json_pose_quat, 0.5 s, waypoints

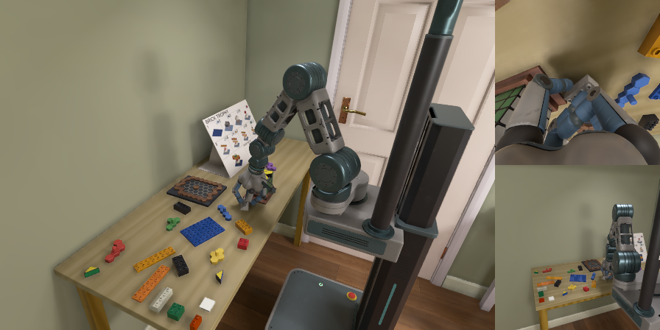R 414 57 25, 22 -8 -97, 90 40 17, 29, tips 0 -24 157, -23 0 97, 0 24 158, 14 0 132. Base. Camera 29 945 701, 35 -81 -47, -91 -42 4
{"arm": {"position": [0.414, 0.057, 0.025], "rotation": [0.114, 0.546, 0.829, 0.030], "gripper": 0.029, "thumb": [0.000, -0.024, 0.157], "index": [-0.023, 0.000, 0.097], "middle": [0.000, 0.024, 0.158], "ring": [0.014, 0.000, 0.132]}, "base": [0.000, 0.000, 0.000]}

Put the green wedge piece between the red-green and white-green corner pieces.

{"arm": {"position": [0.415, 0.060, 0.052], "rotation": [0.115, 0.547, 0.829, 0.031], "index": [-0.023, 0.000, 0.098], "ring": [0.016, 0.000, 0.129]}}
